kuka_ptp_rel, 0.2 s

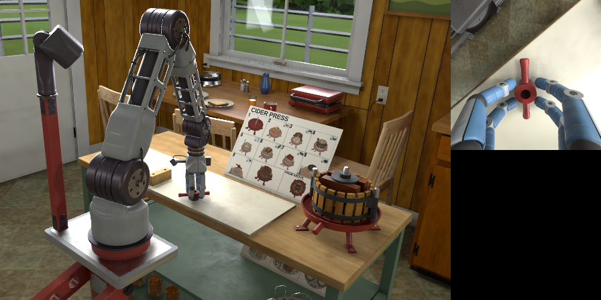R joints -13 26 130 1 23 -40, 694 96 34, 0 0 -100, 60 80 0, 30, tips 19 -23 147, 18 23 147, -18 22 147, -18 -22 146. Torso joints 371. Base. Camera -370 -894 759, 73 59 -36, 64 -77 4

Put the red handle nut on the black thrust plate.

PTP_REL {A1 0.06, A2 0.08, A3 -0.06, A4 0.01, A5 -0.03, A6 -0.06}
GRIP(24.2)
SET_thumb({thumb_x 0.0, thumb_y 4.8, thumb_z 0.0})
SET_index({index_x 0.0, index_y -4.3, index_z -0.6})
SET_middle({middle_x 0.0, middle_y -2.7, middle_z 0.4})
SET_ring({ring_x 0.0, ring_y 2.9, ring_z -0.1})
